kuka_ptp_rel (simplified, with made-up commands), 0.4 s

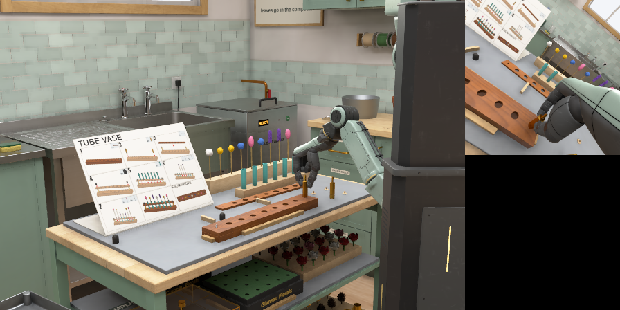R joints -28 -1 136 12 -97 -11, 421 248 96, 0 4 -100, 71 70 3, 4, tips 18 38 148, 23 68 150, 8 54 84, -13 50 75. Torso joints 652. Base. Camera -1382 484 592, 98 0 -22, 0 -100 -1

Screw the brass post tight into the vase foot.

PTP_REL {A1 0.09, A2 0.04, A3 -0.09, A4 0.08, A5 0.01, A6 -0.05}
GRIP(10.2)
SET_thumb({thumb_x -9.1, thumb_y -19.2, thumb_z 5.1})
SET_index({index_x -0.5, index_y 19.0, index_z 5.1})
